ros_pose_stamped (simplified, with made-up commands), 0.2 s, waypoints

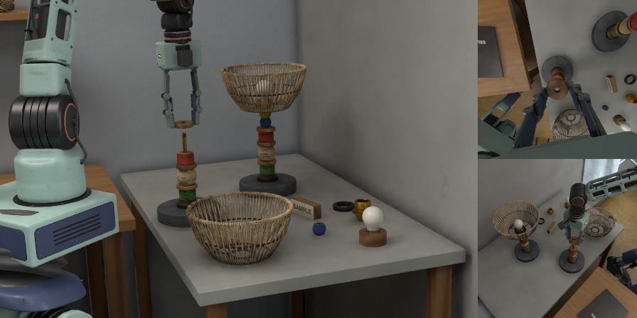R 489 43 995, 0 0 -100, 86 -50 0, 51. Base. Camera -962 -1171 1350, 79 57 -24, 58 -81 -4
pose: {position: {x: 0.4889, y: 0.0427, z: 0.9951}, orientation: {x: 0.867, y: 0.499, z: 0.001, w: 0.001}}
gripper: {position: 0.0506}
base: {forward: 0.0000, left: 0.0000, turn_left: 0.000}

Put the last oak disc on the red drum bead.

pose: {position: {x: 0.4885, y: 0.0420, z: 0.9829}, orientation: {x: 0.867, y: 0.499, z: 0.000, w: 0.002}}
gripper: {position: 0.0411}
base: {forward: -0.0001, left: -0.0001, turn_left: 0.000}
